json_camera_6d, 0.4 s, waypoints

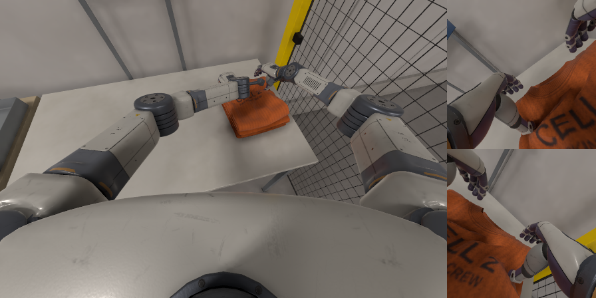R 197 -360 792, -17 15 97, -46 -89 5, 79, tips 14 -4 122, 21 89 125, 4 89 125, -12 90 122, -27 90 109. L 27 -311 768, -11 12 99, 28 96 -9, 79, tips 14 5 122, 21 -89 125, 4 -89 125, -13 -90 122, -27 -91 108. Base. Head 0 63. Camera 1461, 0 -45 -89
{"right": {"position": [0.197, -0.360, 0.792], "rotation": [-0.870, 0.442, -0.220, -0.462, -0.885, 0.051], "gripper": 0.079, "thumb": [0.014, -0.004, 0.122], "index": [0.021, 0.089, 0.125], "middle": [0.004, 0.089, 0.125], "ring": [-0.012, 0.090, 0.122], "little": [-0.027, 0.090, 0.109]}, "left": {"position": [0.027, -0.311, 0.768], "rotation": [0.953, -0.266, 0.145, 0.281, 0.956, -0.088], "gripper": 0.079, "thumb": [0.014, 0.005, 0.122], "index": [0.021, -0.089, 0.125], "middle": [0.004, -0.089, 0.125], "ring": [-0.013, -0.090, 0.122], "little": [-0.027, -0.091, 0.108]}, "base": [0.000, 0.000, 0.000], "head": [0.001, 1.101]}

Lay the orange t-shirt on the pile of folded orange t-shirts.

{"right": {"position": [0.194, -0.367, 0.793], "rotation": [-0.870, 0.442, -0.220, -0.463, -0.885, 0.048], "gripper": 0.071, "thumb": [0.014, 0.003, 0.122], "index": [0.021, 0.089, 0.126], "middle": [0.004, 0.089, 0.125], "ring": [-0.012, 0.090, 0.122], "little": [-0.027, 0.091, 0.108]}, "left": {"position": [0.025, -0.318, 0.770], "rotation": [0.953, -0.267, 0.143, 0.281, 0.956, -0.085], "gripper": 0.073, "thumb": [0.015, -0.001, 0.123], "index": [0.021, -0.089, 0.125], "middle": [0.004, -0.089, 0.125], "ring": [-0.013, -0.090, 0.122], "little": [-0.027, -0.091, 0.109]}, "base": [0.000, 0.000, 0.000], "head": [0.000, 1.098]}
